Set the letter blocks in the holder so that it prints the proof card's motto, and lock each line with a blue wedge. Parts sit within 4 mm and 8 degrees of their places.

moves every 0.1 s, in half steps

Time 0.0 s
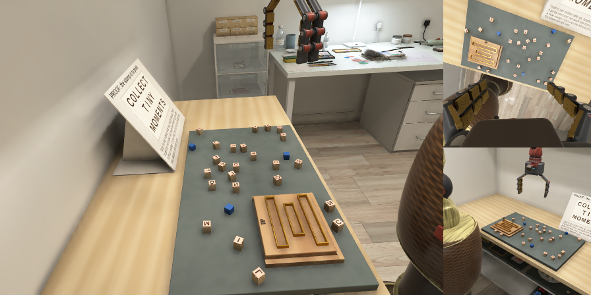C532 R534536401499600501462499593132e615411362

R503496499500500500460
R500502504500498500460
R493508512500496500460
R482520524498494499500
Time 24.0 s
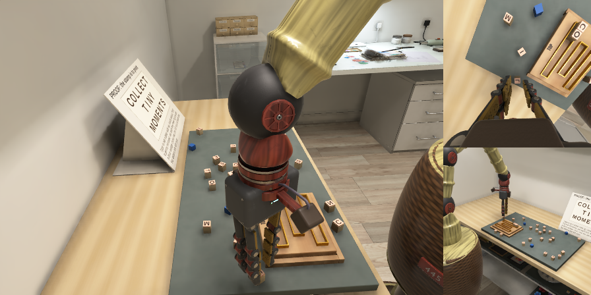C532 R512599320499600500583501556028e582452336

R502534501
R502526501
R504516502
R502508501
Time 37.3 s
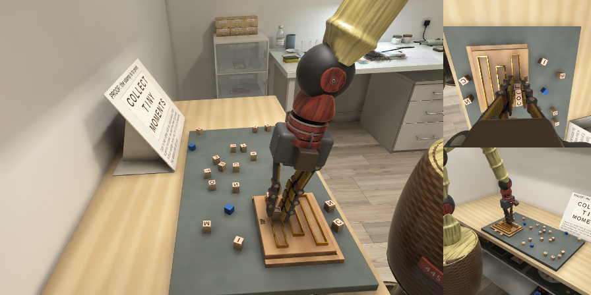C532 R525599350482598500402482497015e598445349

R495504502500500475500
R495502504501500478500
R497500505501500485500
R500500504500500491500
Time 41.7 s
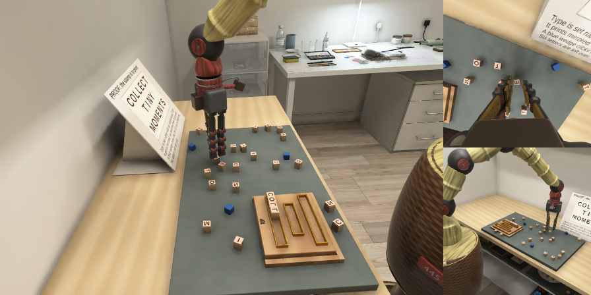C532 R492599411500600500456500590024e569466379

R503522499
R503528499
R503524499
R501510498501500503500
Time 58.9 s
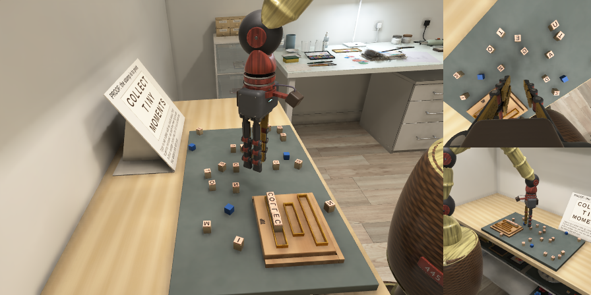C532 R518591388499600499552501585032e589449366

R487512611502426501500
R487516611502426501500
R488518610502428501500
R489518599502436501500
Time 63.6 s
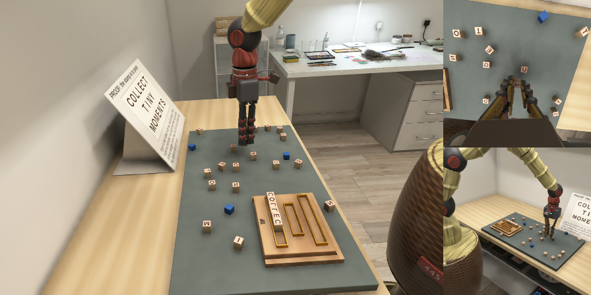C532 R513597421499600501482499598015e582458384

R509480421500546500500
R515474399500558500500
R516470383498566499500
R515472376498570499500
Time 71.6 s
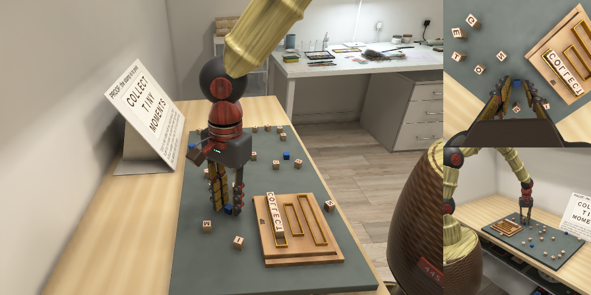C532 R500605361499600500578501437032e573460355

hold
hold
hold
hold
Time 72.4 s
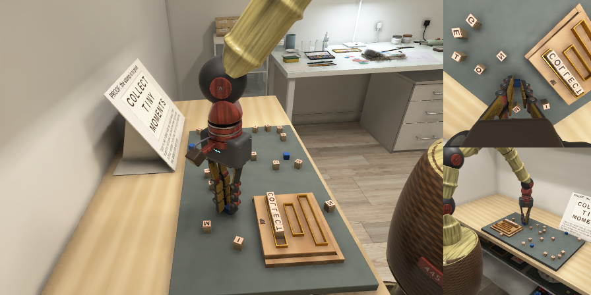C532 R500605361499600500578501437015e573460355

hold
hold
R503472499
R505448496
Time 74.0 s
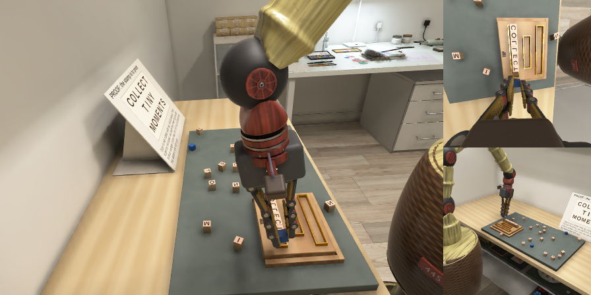C532 R523593331519598501598481502015e584451341

hold
hold
hold
hold
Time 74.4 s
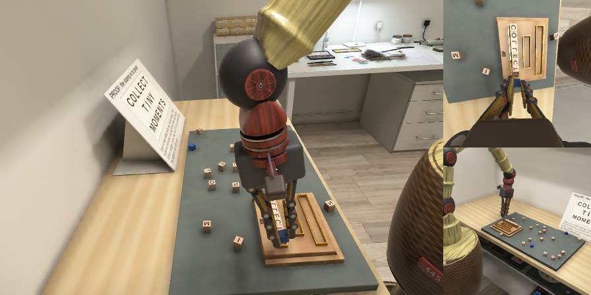C532 R523592331519598501598481502015e584451341

hold
hold
R500510512
R500520521500502500500
R500522521
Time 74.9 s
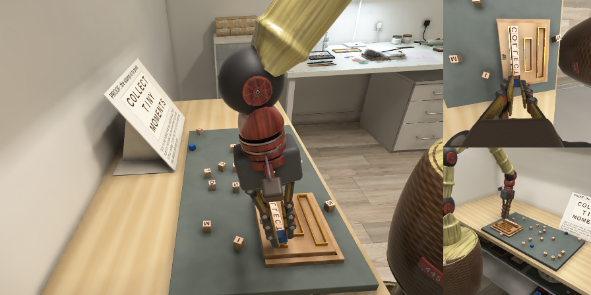C532 R522595333519598500598481501015e582452342

R500514513
R502510508
R504506505501500503500
R505504503500500512500
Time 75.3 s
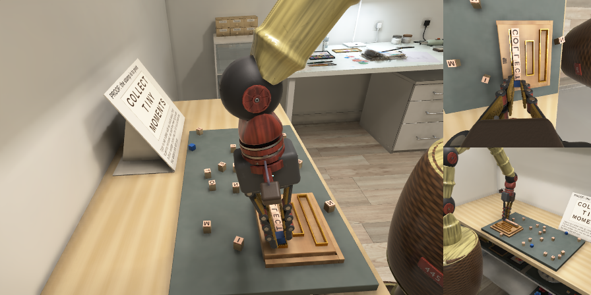C532 R522598335518598500598482501015e581453342

R506504501500500521500
R509504500500500525500
R506504501500500525500
R504510500500500516500
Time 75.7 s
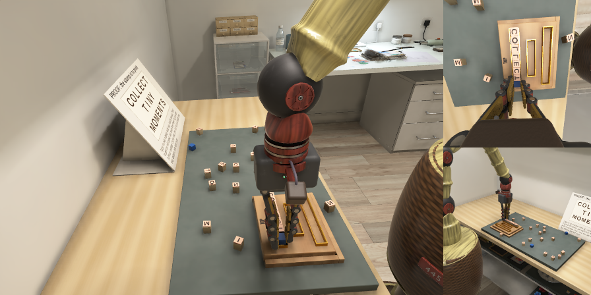C532 R524599335500600500600500501015e589449343

R504516502
R502522501
R501526503
hold
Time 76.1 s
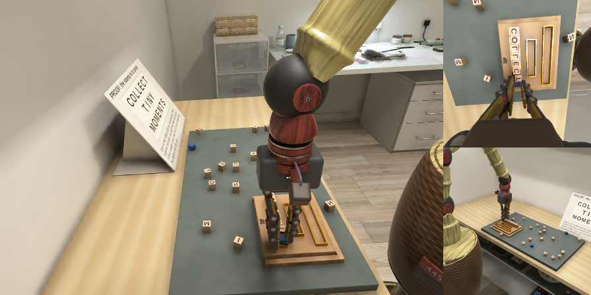C532 R524599334500600500600500501015e589450342

hold
hold
R501514503
R502504501
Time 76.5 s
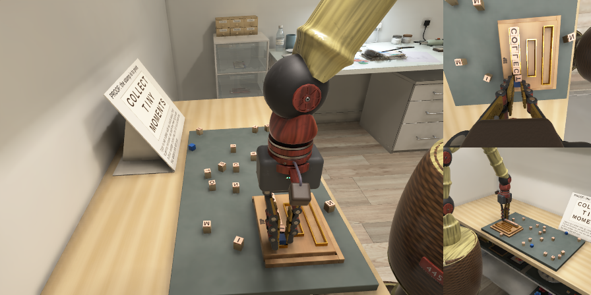C532 R524599334500600500600500501014e589450342

R501500503
R501494503
hold
hold
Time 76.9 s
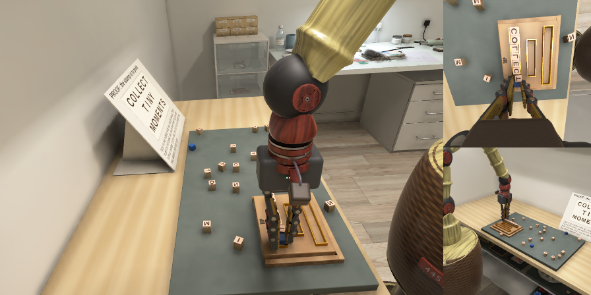C532 R524599334500600500600500501015e590449343

hold
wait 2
R501496503499500502510
R501498503499500502508
hold
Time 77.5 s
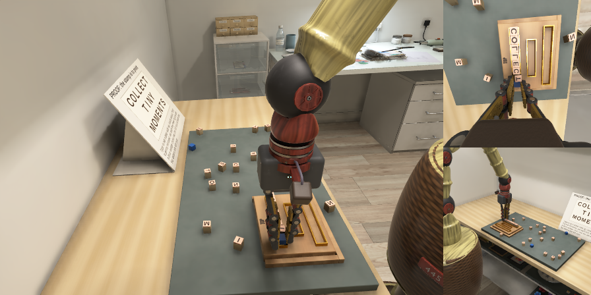C532 R524599335499600500600501501016e590449343

R501494503
R502478501
R501462503500500500509
R496466511500498500500
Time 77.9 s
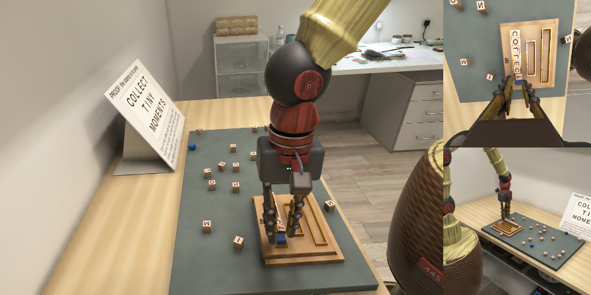C532 R523595335499600500600501501023e592447343

R488480526
R473490545500496500500
R462488561500494500500
R451486581500494500500
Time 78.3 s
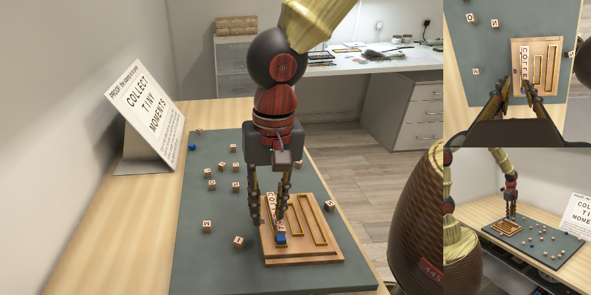C532 R517593345499600500600501504032e591447347

R446486594502492501500
R444490599502492501500
R443496596502492501500
R443502596502492501500
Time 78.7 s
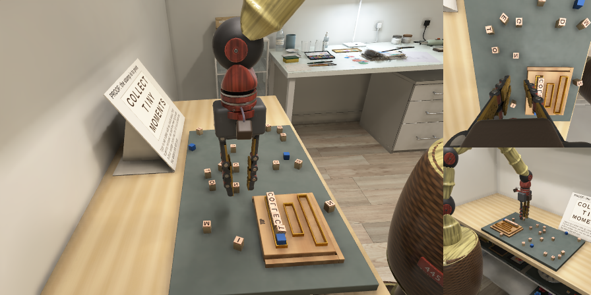C532 R505591366499600500599501510032e584451355

R443508596502490501500
R443516596502490501500
R444518595502492501500
R450520582502494501500
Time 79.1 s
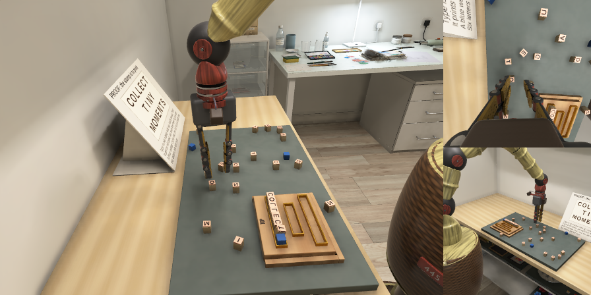C532 R493595386500600499599500516032e574459365

R460518569502494501500
R470512550
R482506533501496503500
R491502516
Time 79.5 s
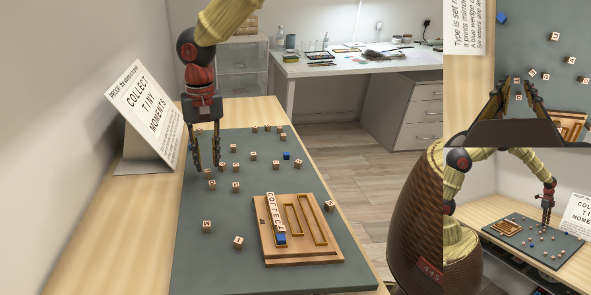C532 R487598396499600499598501519032e568465372

hold
R501496498502500501500
hold
R503498499
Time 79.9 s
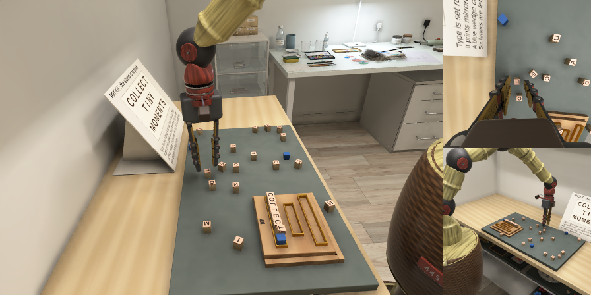C532 R486598396499600500598501520032e567466372

R503504499
R503510499500498500500
R503520499
R503528499
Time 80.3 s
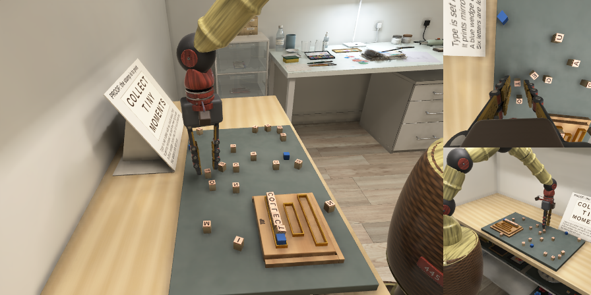C532 R486602396499600500598501521032e566467372

R504524497
R504512497
hold
R503498499
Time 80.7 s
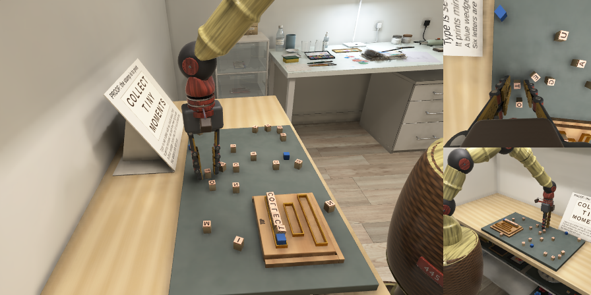C532 R486605396499600500598501520032e565469373

R502496501502500501468
hold
R503496499500500500500
hold
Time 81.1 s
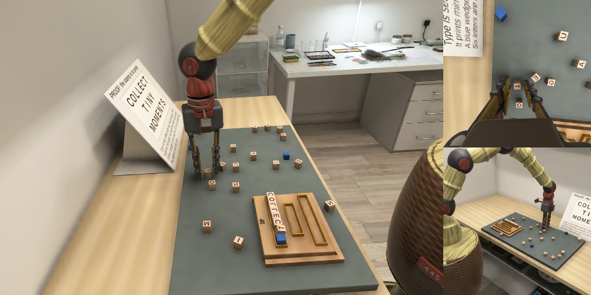C532 R486605396499600500598501520027e565469373

hold
hold
hold
hold
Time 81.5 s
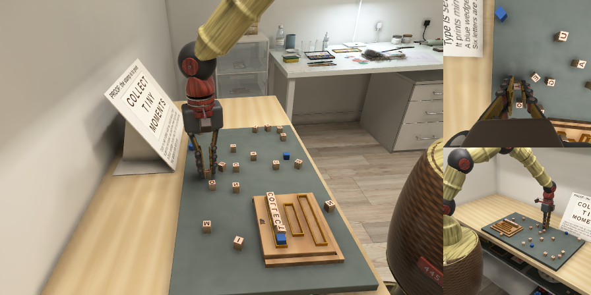C532 R486605396499600500598501520015e565469373

hold
hold
hold
hold
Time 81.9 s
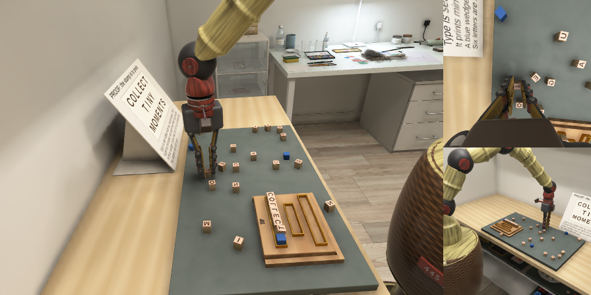C532 R486605396499600500598501520015e565469373

hold
hold
R504494497
hold
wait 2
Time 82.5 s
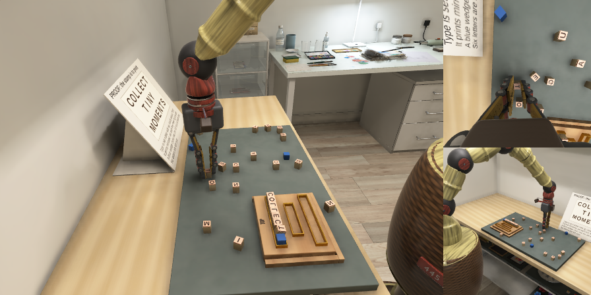C532 R487605396499600500598501520015e565469372

R501472498
R504450497500498500500
R508448493500490500500
R516470488500476500500
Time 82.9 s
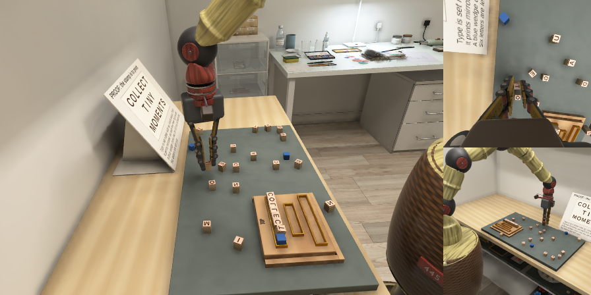C532 R487597395499600500597501525015e568465371

R523486478500458500500
R532490470500444500500
R543486462500428500500
R549478456500416500500
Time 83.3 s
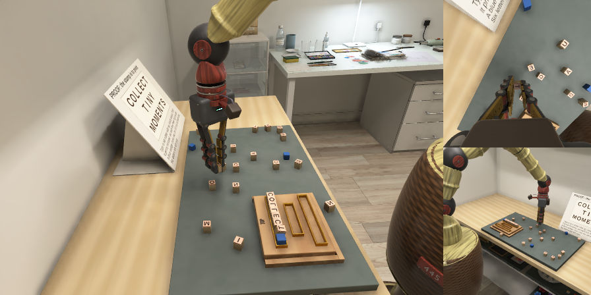C532 R494595389499600500576501565015e573460368

R552472455500410500500
R552472455499410497500
R550480454499410497500
R550490454499408497500
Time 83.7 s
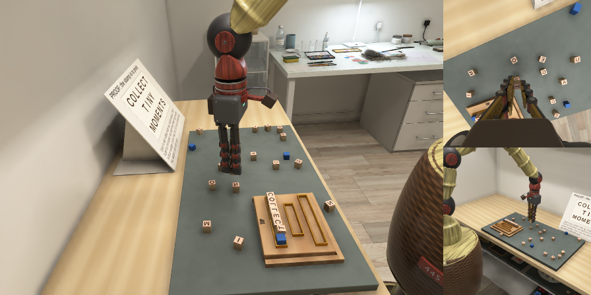C532 R505591379499600500521500598015e581453363

R550494454500408500500
R550492454500410500500
R552492455500410500500
R552494455498410499500
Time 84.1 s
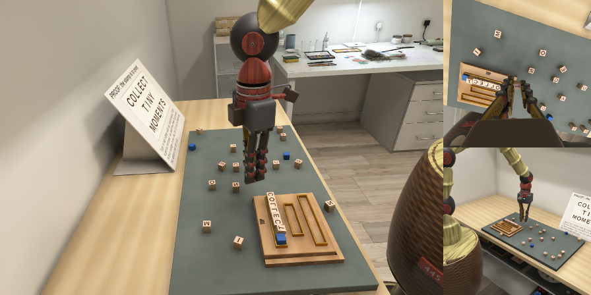C532 R515590370499600501457499590015e589448358

R553498454499410497500
R552500455499408497500
R550500454500408500500
R550500454500412500500
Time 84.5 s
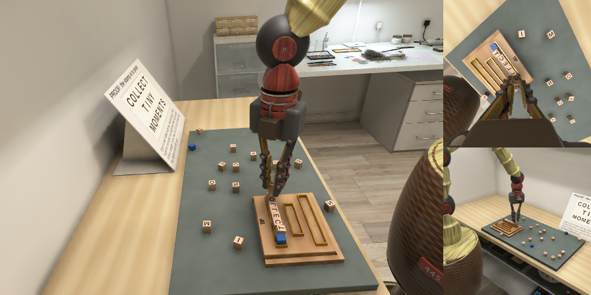C532 R525591360499600501411499545015e595445354

R547500460500420500500
R541500467498432499500
R529500477498450499500
R518502485498466499500
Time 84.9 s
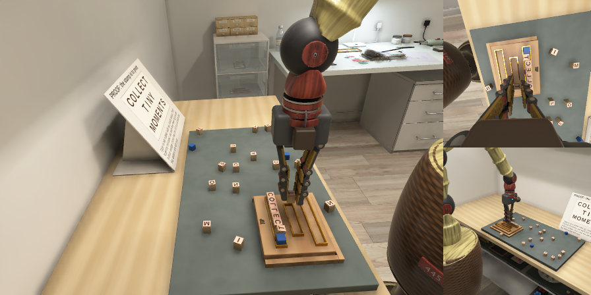C532 R532592354499600501400499502015e600443351

R508500493
R505498498500496500500
hold
hold
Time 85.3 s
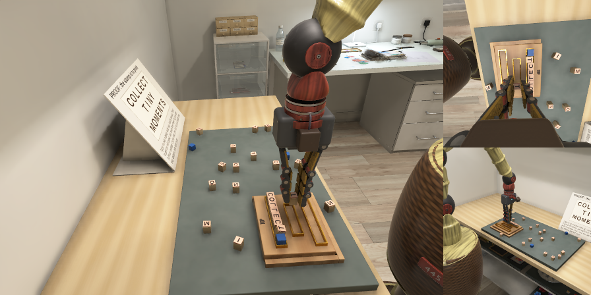C532 R533592353499600501400499498015e601443351

R501510510
R499524518
R500526516
R501520510
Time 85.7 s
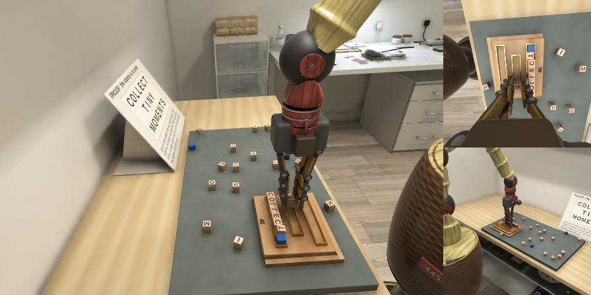C532 R532597356500600500400500498015e598445352

R503514504
R503510504
R503506504
R502502505
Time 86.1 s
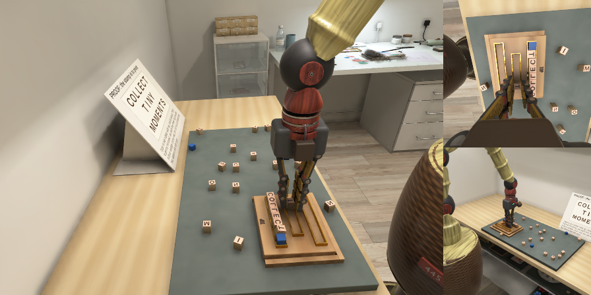C532 R533599357499600501400499498015e596446352

hold
R503498504
hold
hold
R501498503502500501510
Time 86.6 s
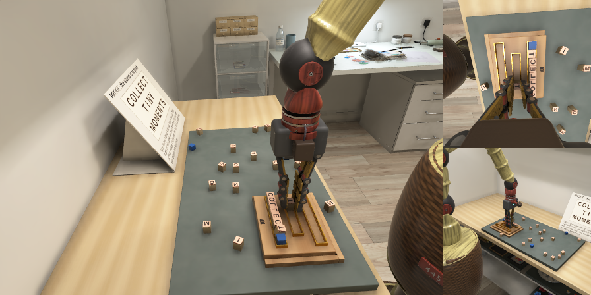C532 R533599357499600500400499498014e596446353

R501498503502500501508
hold
hold
hold
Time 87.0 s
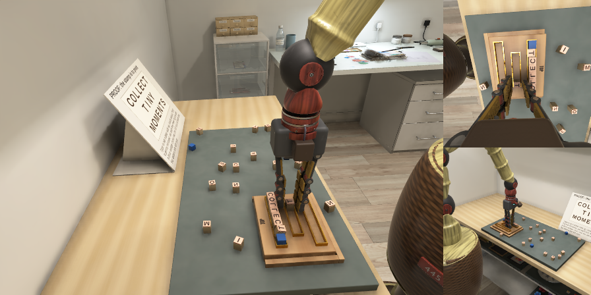C532 R532599357499600501400499498025e596446352

hold
R503486499
R503466499
R497460496500494500509
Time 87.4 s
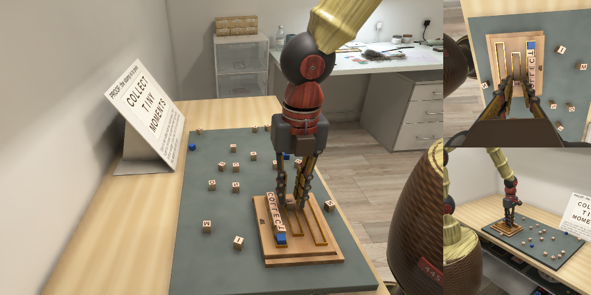C532 R532595357499600501400499498023e598445352

R490474492500486500500
R479490484499472497500
R464492474500458500500
R451488464500446500500
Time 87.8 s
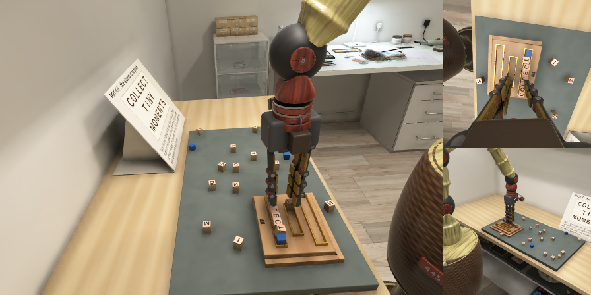C532 R527593353499600501403499474032e597445351

R443488458500434500500
R436494454500426500500
R435502453500424500500
R440504456499430502500
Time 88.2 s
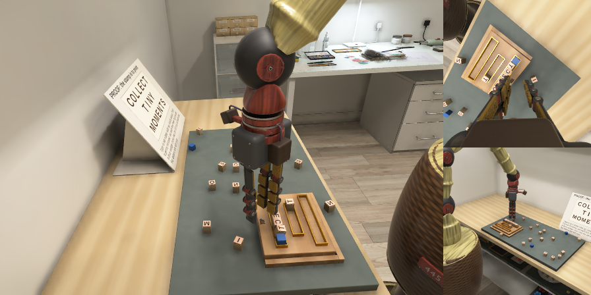C532 R513593344500600502429501429032e588449347

R449504460497438501500
R462504470497452501500
R473506478499466502500
R484504487499480502500
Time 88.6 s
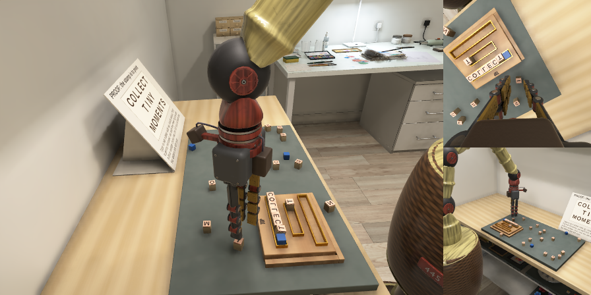C532 R505595338499600501455501411032e582452344

R494500494
R500498500499498502500
hold
R502496501
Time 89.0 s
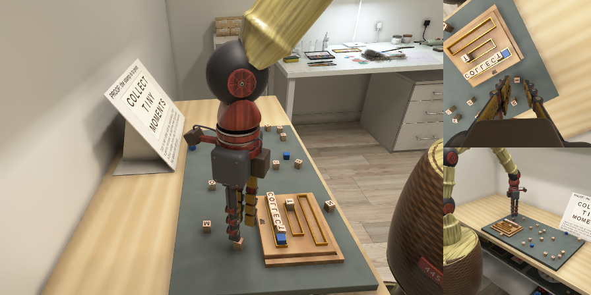C532 R504595337499600500457500410032e581453344

R502500501500502500500
R502506501500504500500
R502518501
R502530501
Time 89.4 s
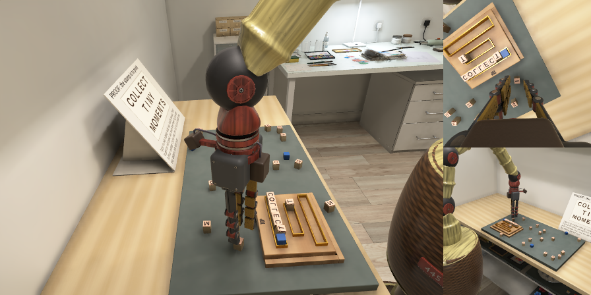C532 R504598337499600501456500410032e580454344

R503536499
R503532499
R503520499
R502512501
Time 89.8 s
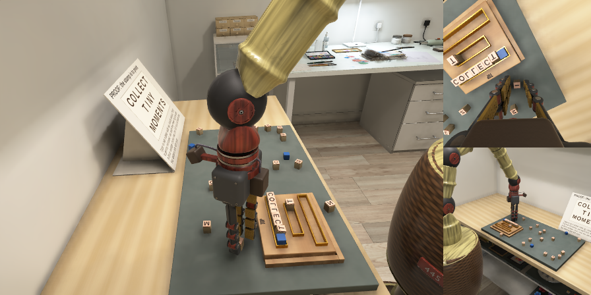C532 R504604337499600500456500410032e576458343

hold
R502500501
hold
R503498499500500500468
hold
